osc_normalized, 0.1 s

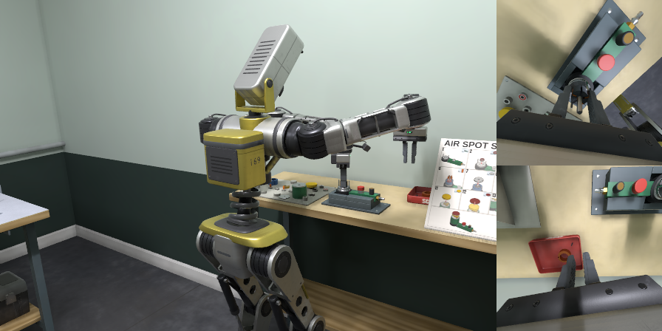R 524 -313 157, 0 0 -100, -27 96 0, 16. L 385 -121 76, 0 0 -100, -88 -47 0, 31. Base. Camera -975 -908 536, 71 67 -23, 67 -74 -6

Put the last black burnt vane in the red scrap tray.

[0.000, 0.000, 0.000, 0.000, 0.000, 0.000, 0.72, 0.000, 0.000, 0.000, 0.000, 0.000, 0.000, 0.46, 0.000, 0.000, 0.000]
